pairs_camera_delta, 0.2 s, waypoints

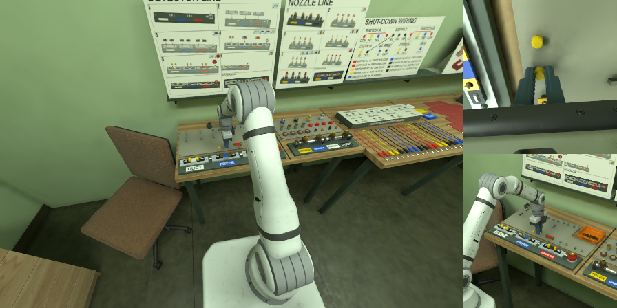R -29 -54 905, 0 69 72, -20 -71 68, 13. Camera 627, 0 -69 -72

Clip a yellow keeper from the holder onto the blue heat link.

position x=+1 y=-8 z=-17 grip=-13
